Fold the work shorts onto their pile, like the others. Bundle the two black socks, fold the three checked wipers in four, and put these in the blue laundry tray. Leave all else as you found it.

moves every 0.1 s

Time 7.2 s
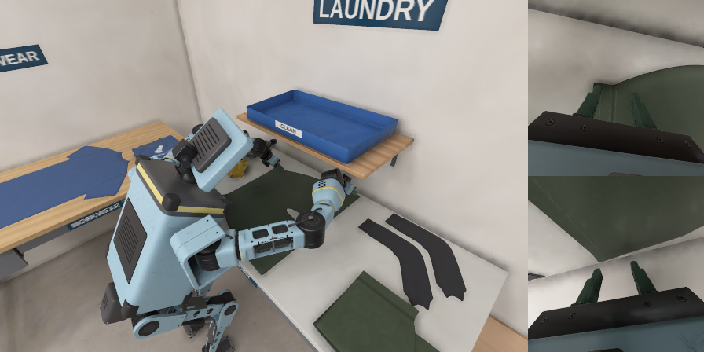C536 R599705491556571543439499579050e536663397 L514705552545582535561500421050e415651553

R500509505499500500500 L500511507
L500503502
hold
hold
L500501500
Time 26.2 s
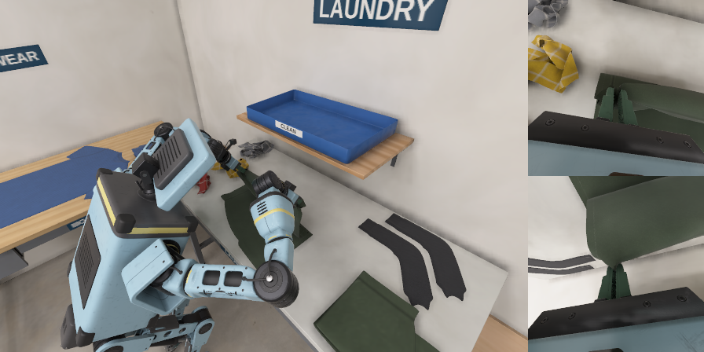C536 R531668436553574541439500579003e506647340 L469680513549579538561500421010e378638534

hold
hold
hold
hold
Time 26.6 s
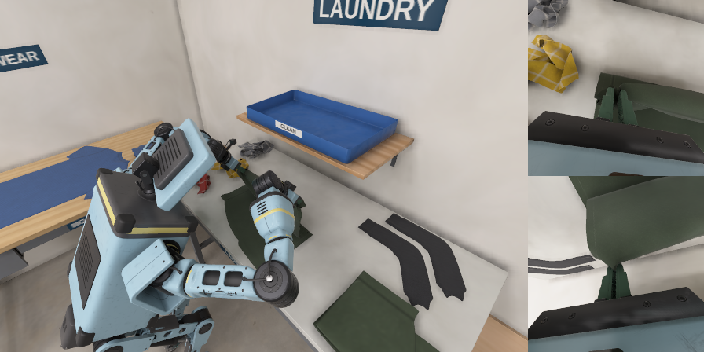C536 R531668436553574541439500579003e506647340 L469680513549579538561500421010e378638534

hold
hold
hold
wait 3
R495502495496500505500 L499501499496500505500
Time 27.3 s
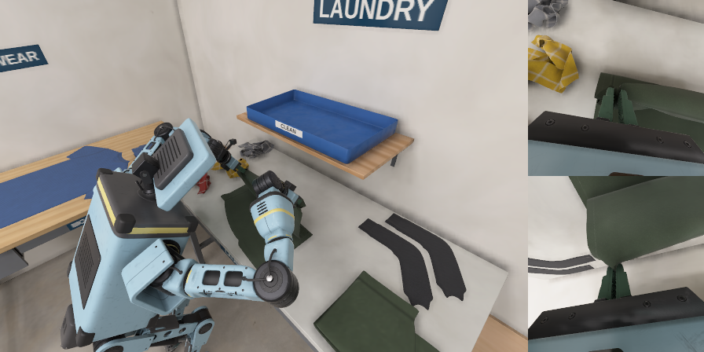C536 R531668436553574541439500579003e506647340 L469680513549579538561500421010e378638534

R490505490492500510500 L498502497492500510500
R488506489490500512500 L497503497491500511500
R488506488489500513500 L497504497492500511500
R488506488490500513500 L497505497491500511500
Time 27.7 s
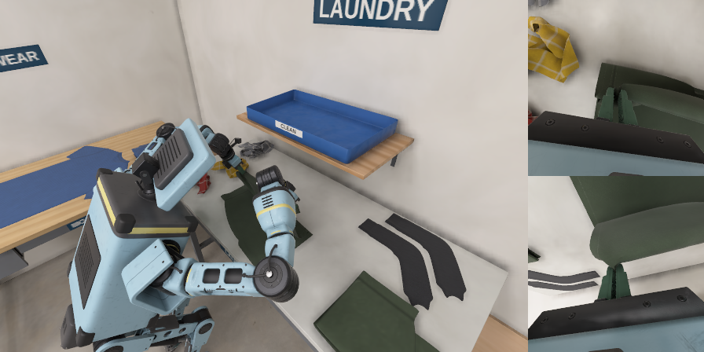C536 R525671431537588528439500579003e506645342 L468682512534591526561500421010e381639533

R488508488490500512500 L496505496491500511500
R488509488490500512500 L496505496491500511500
R488509488490500512500 L496505496492500512500
R488509488489500513500 L495505496492500512500e510499495
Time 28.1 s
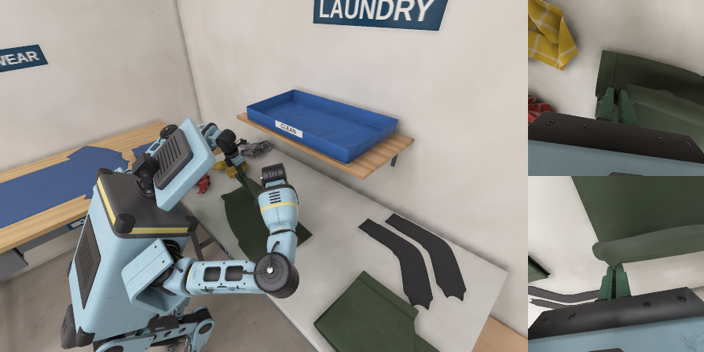C536 R520674427522596517439500579003e507645345 L466684510519597514561500421010e385640532

R487509488489500513500 L495505496491500511500
R487509488490500512500 L495505496491500511500
R487509488490500512500 L495506496491500512500
R487510488490500512500e501501506 L495506496491500512500
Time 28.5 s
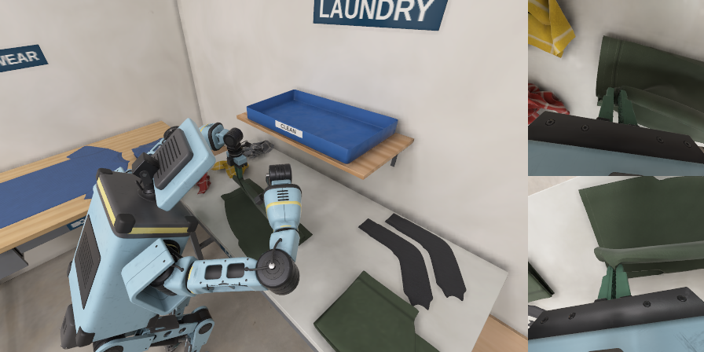C536 R513679421500600500439500579003e507646347 L464686508499600499561500421009e390642530

R487510488489500512500e500498504 L494506495491500512500
R486510488489500512500e500498504 L493506494491500512500
R486511488490500512500e500498504 L493506494491500512500
R487513487490500513500e500500502 L492508494491500513500
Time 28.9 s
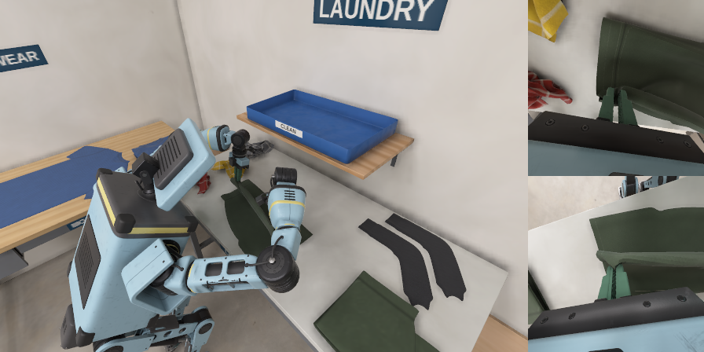C536 R507684416481597486439500579003e508645349 L461689506481597485561500421009e395645528

R487514487490500513500e501502504 L492509493490500513500
R486514488490500512500e501501504 L491509493490500512500e509507495
R486514488490500512500e501502504 L491509492491500512500e508502494
R486515488489500512500e501503505 L490509492491500513500e509501493
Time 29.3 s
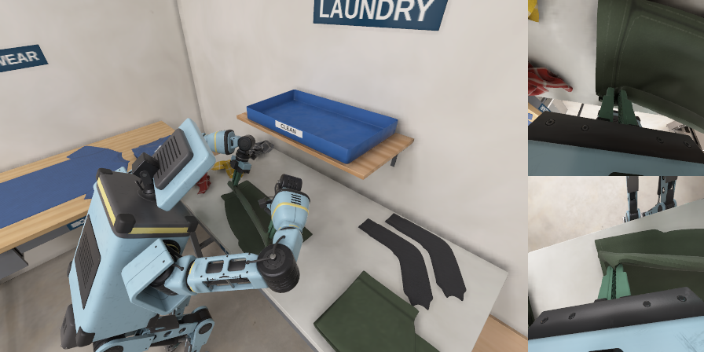C536 R501690411463589472439500580003e508646350 L457693502463588472561500421009e400648525

R487517488489499512500e501502505 L490509491490500513500e508503493
R487517488490499512500e502506505 L490510492490500512500e508508497
R486517488490500513500e502507505 L490511492490500512500
R486518488490500513500e501504506 L489511491491500513500e509512495
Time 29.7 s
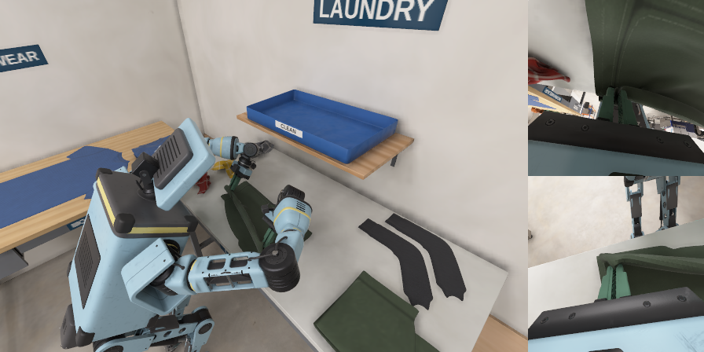C536 R495698406447575460439500579003e509648353 L452698498448575459561500421009e404652523

R488517489491500511500e501506505 L490510492491500512500e510505493
R493510493494500507500 L494506495494500507500e506500495
R498503497 Le500500499
L499500500
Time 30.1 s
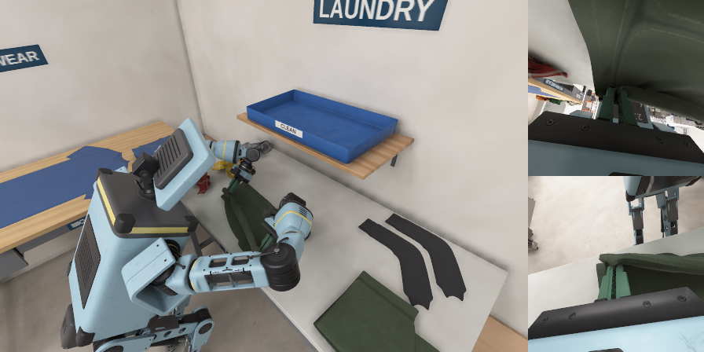C536 R492701404441567455439500579003e509650354 L450700496441567454561499421009e406653521

hold
hold
R503484504504500494500 L503493502504500496500
R506468508508500489500 L506487504508500492500
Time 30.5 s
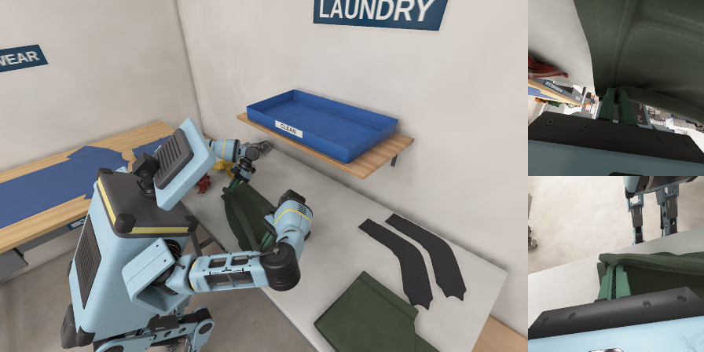C536 R493697405445572458439500580003e509648354 L451698497444571457561500421009e406652521

R508462510510499488500 L507484505509500489500
R511465512510499488500e493477495 L508486506509500489500
R514467515510500487500 L509486507509500490500e493479499
R514467516510500487500 L510486507508501490500
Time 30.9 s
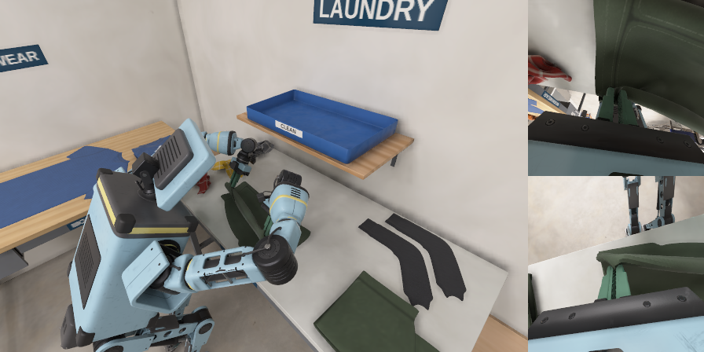C536 R498682411461587470439500579003e506639352 L455692500457584467561501421009e402643522

R515468516510500488500 L510487507508501489500
R517469516510500488500 L511488507509500489500
R518471518510500488500 L511488508509499489500
R519473519510499487500e493484505 L512488509509500489500
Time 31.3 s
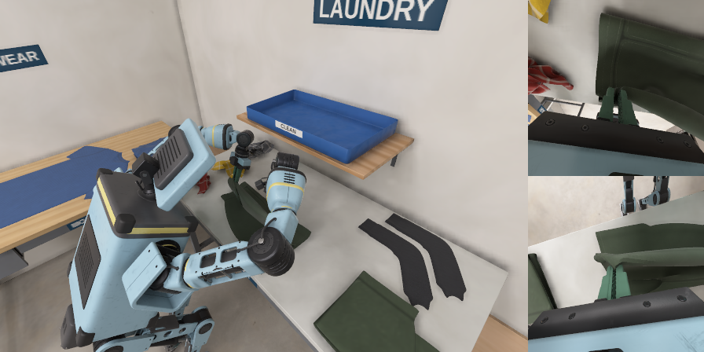C536 R506669418478596483439500579003e504632353 L460687503472594479561501421009e399637522

R521474520510500487500e493484506 L513488510509500489500
R523474521510500487500e494486508 L513489510509500489500
R525475523510500488500e495489510 L514489511509500488500
R527477525510500488500e495491512 L515490511510500488500
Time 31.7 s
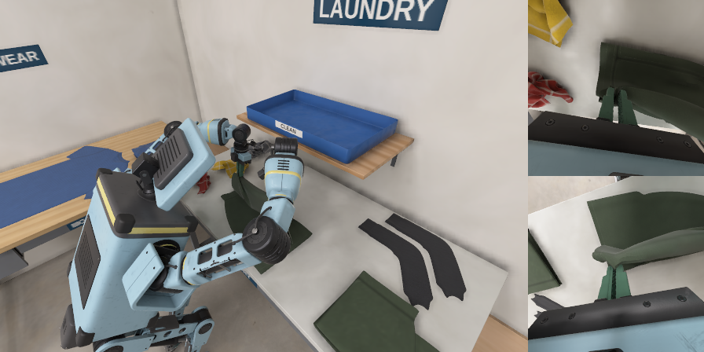C536 R517657428497600498439500579003e501626357 L466682507489599492561500421009e396631521

R530477527510500487500e494491513 L516490512510500488500
R532477528511500487500e494491515 L517490513509500489500
R533479530511500487500 L517490514509500489500
R532482528510500488500 L516492513509500489500
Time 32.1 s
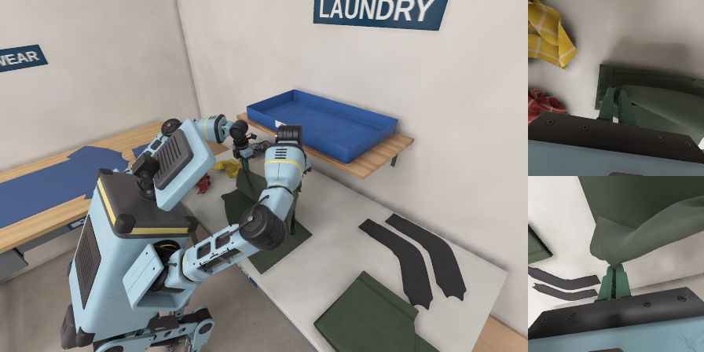C536 R532648440516598513439500579003e499622364 L473677513506600506561501421009e394628521

R520489518506500492500 L510495508506500493500
L503498502
hold
hold
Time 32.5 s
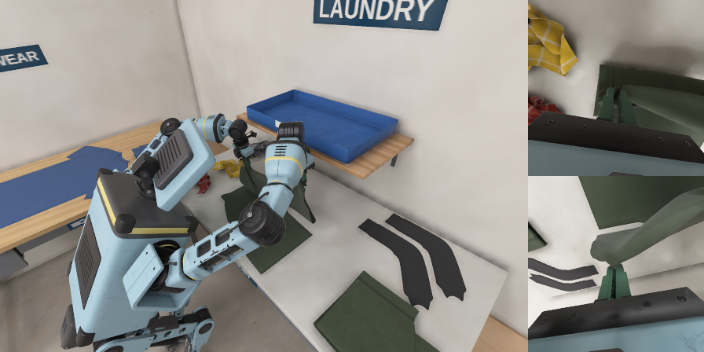C536 R535646442521597516439500579003e498622367 L475676514510599509562501421009e394627521

L500500500
R500500500
hold
hold
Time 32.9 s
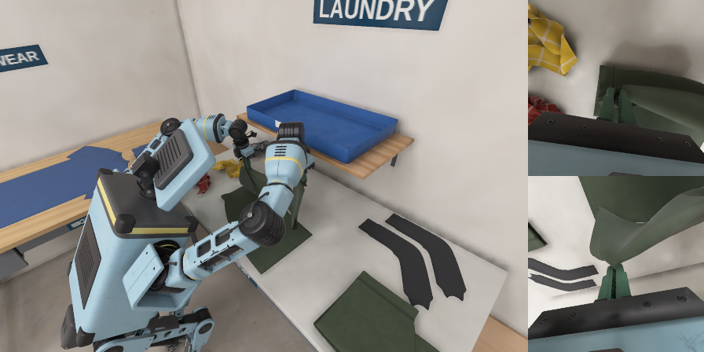C536 R535646442521596516439500579003e498622367 L475676514510599509561501421009e394627521

hold
hold
hold
hold
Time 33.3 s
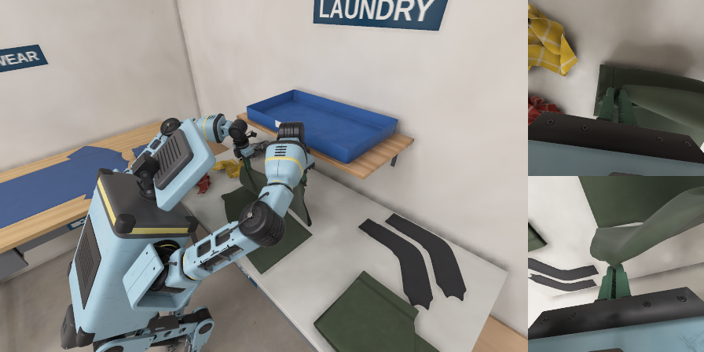C536 R535646442521596516439500579003e498622367 L475676514510599509562501421009e394627521

hold
hold
hold
L500500500500500499500
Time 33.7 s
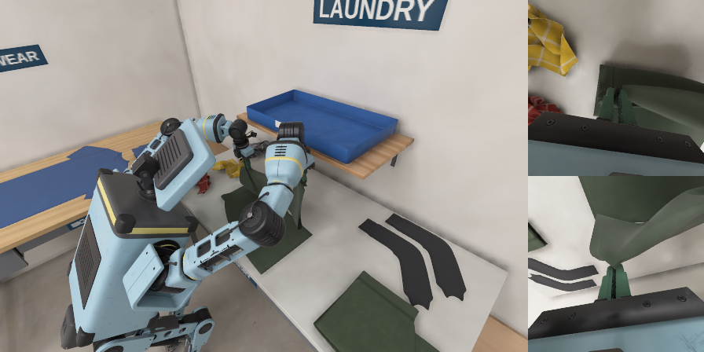C536 R535646442521596516439500579003e498622367 L475677514510599509561501421009e394627521

hold
hold
hold
hold
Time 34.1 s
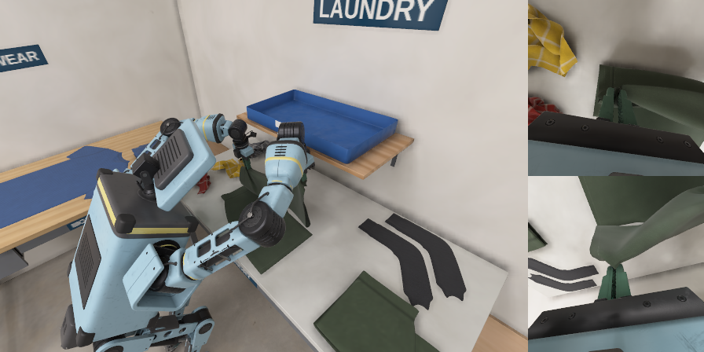C536 R535646442521596516439500579003e498622367 L475676514511599509562500421009e393627521

hold
hold
hold
hold
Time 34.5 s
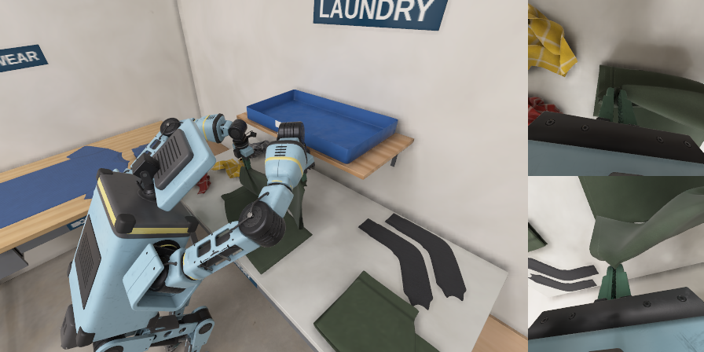C536 R535646442521596516439500579003e498622367 L475676514511599509562500421009e393627521

hold
hold
hold
hold
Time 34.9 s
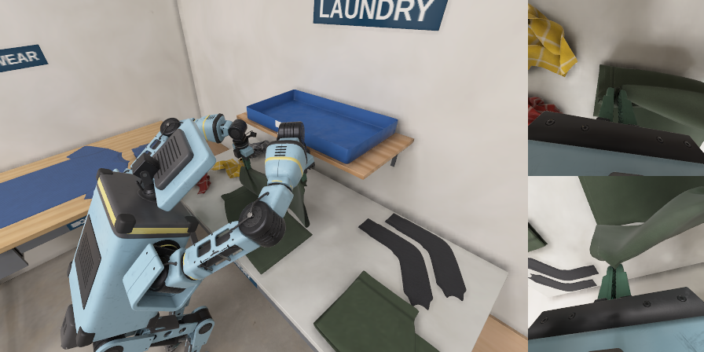C536 R535646442521596516439500579003e498622367 L475676514511599509562500421009e393627521

hold
hold
hold
hold
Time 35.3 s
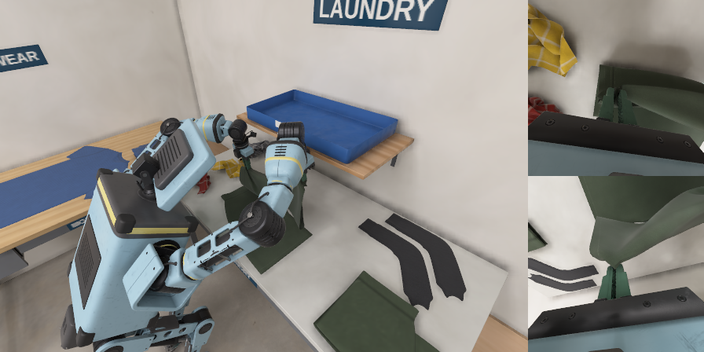C536 R535646442521596516439500579003e498622367 L475676514511599509562500421009e393627521

R506517501 L501502500500501500500
R510534501500500501500 L502504499499501500500
R508533498498500504500 L502505498498500501500
R501520496495500506500 L500503498497500503500
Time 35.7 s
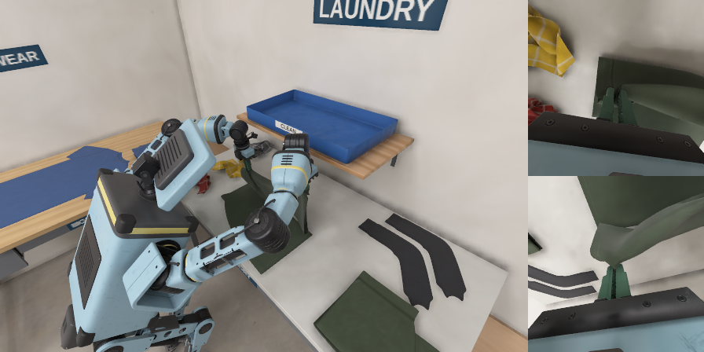C536 R538658442517598514439500579003e501627366 L476678513510599507561500421009e394628521

R493511493493500509500 L495502496496500504500
R488508490491499511500 L492502494496500505500
R484506486490499513500e499500507 L491502493495500506500
R481505483489500513500e499499505 L490502492495501507500
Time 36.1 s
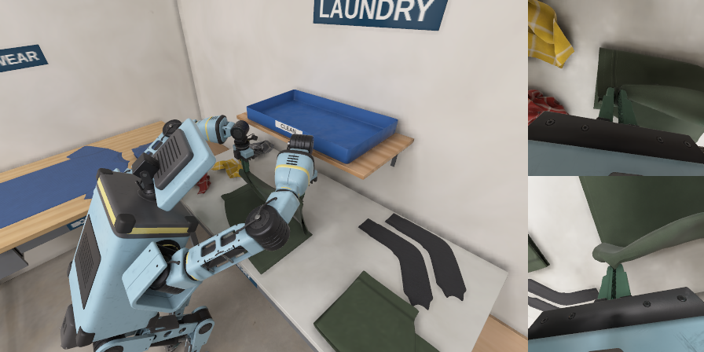C536 R533661438502600503439499579003e502628369 L473679511503600501561499421009e395630521

R480504482489500512500e499500501 L488502491495500507500
R479505482490500512500 L487502490495500507500
R479505482490500513500 L488503491494500507500
R479507482489500513500e500501499 L489504491494500507500
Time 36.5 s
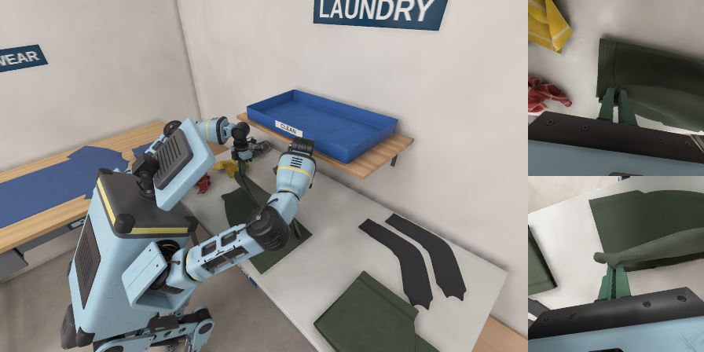C536 R522664429481597486439499579003e502629369 L467680507491599492561499421009e396631521

R479509482489500513500e496493496 L489506491493500509500
R478510481490500513500e495489495 L488507491492500510500
R478511481490500513500e496491495 L488509491492500510500
R478513481489500512500e497494496 L489510491492500511500
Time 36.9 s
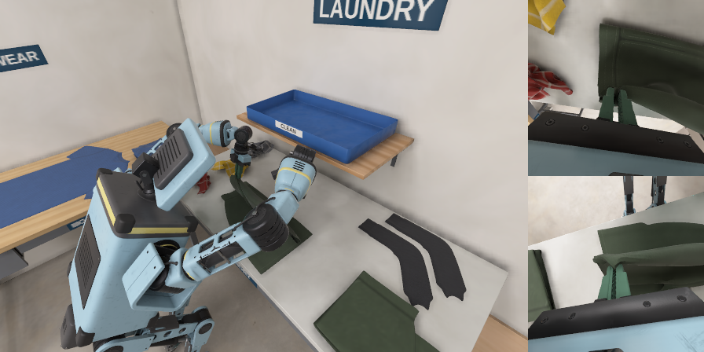C536 R512668421463588472439500579003e501626367 L462684503476595481561499421009e398634522

R479515481490500512500e498495497 L489511491492500511500
R480517482490500512500e500500497 L490512491491500511500
R481519483491500511500e503505496 L490512492491500511500
R481522484492500510500e507512494 L490513493490500512500
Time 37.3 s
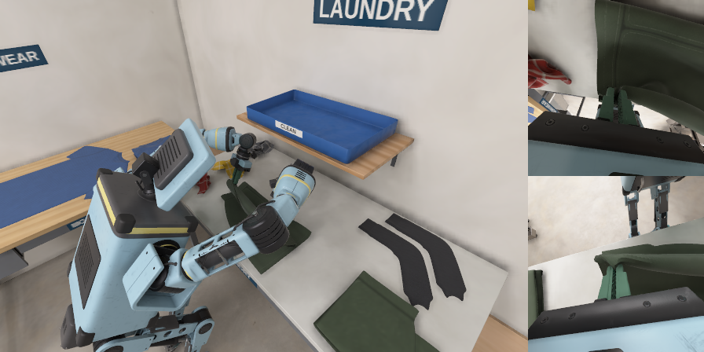C536 R503676414448576460439500579003e500625366 L457689499461587469561499421009e402640521

R482525484492500510500e510518493 L491513493490500513500
R484526485492500510500e511522494 L492513493490500513500
R486528487493500509500e511525495 L492514494491500512500
R487529488493500508500e509523497 L491515495491500511500e508513496
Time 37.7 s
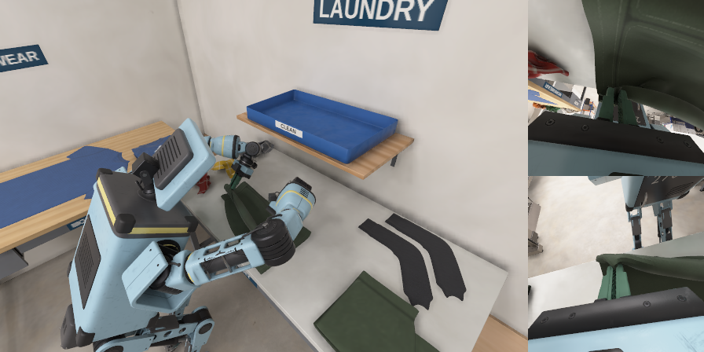C536 R496688408438563453439500579003e505635363 L453695497445572457561500421009e406649520

R488531489494500508500e507520499 L492516495492500509500e507507496
R489532491495500507500e506518502 L493515495494500508500e507505496
R490534492495500506500e505518505 L493517495494500508500e508506493
R492533493495500505500 L494516496494500507500e508503492
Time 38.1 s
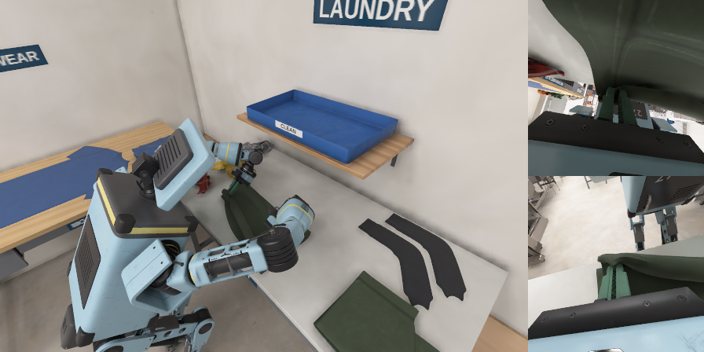C536 R491703404432552448439500579003e508643364 L450703495437560451561499421009e409652518

R496521496497500503500 L496510498497500504500
L499503499
hold
hold
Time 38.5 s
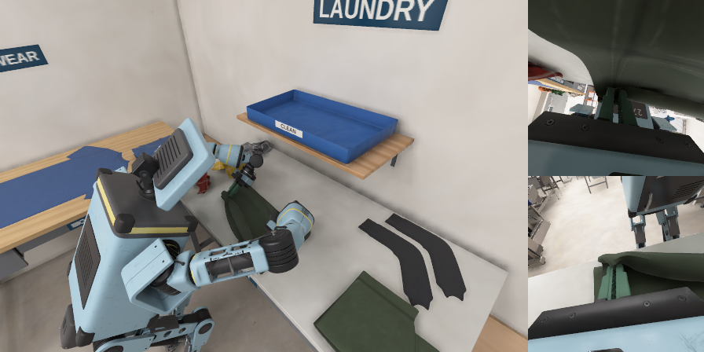C536 R490706403431550447439500579003e508646365 L450704494436558450561500421009e411652516

R500500500
hold
R501492502502500498500 L501496501501500498500
R505476506507500493500 L503490503504500494500e493490505
R509464509510500488500 L505485504507500491500e491486506
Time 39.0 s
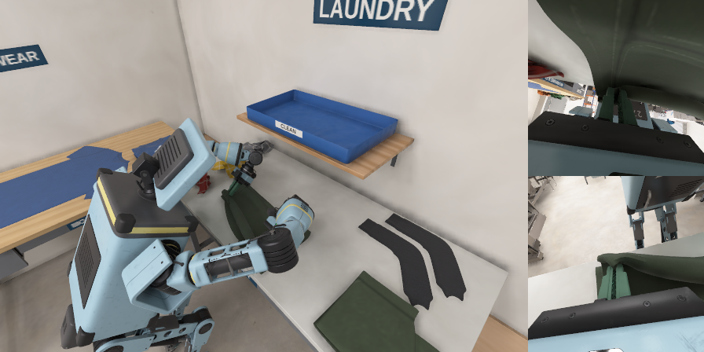C536 R492699405435558451439499579003e508643363 L451701495439563452561499421009e410650517

R510461510510500487500 L506483505508500490500
R511463511510500487500 L507483505509500490500
R513465512511500487500e495486490 L509484506509500490500
R514466513511500488500e495487493 L509485507508500490500
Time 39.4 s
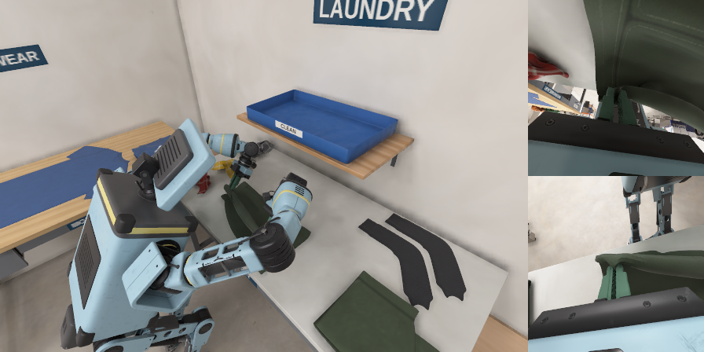C536 R497683410449577462439499579003e504634358 L454694497450578462561500421009e406642518

R515469513510500488500e493484496 L509486507508500490500
R515471514510500487500e492483498 L509487507508500490500
R515473514510500487500e492484498 L509488508508500490500
R516475514510500487500 L510489508508500489500
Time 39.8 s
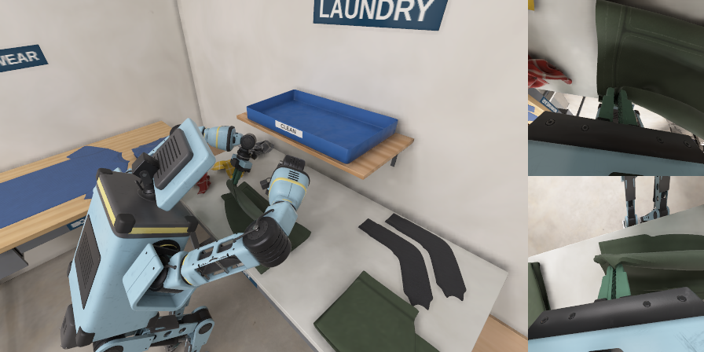C536 R505671416466591475439500579003e501627356 L458689500463589472561500421009e402634518

R518478515511500487500 L510490508508500489500
R519481516511499487500 L510491508509500490500
R519482517510499487500e499498501 L511491509509500489500e492493502
R520483518510500487500 L512491509509500489500e491496504
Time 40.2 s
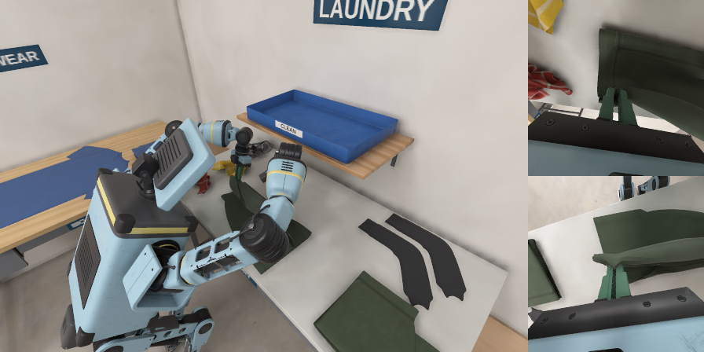C536 R513662423485598489439500579003e499623357 L463684504479596483561500421009e398630519

R521484519511501487500e500501502 L512491510509500489500e492493502
R522483519511500487500e501502503 L513491510509500488500e492492501
R524484519511500487500e501501503 L513492511509500488500e492496504
R525485520510500487500e502503505 L514493511509500489500e494499504
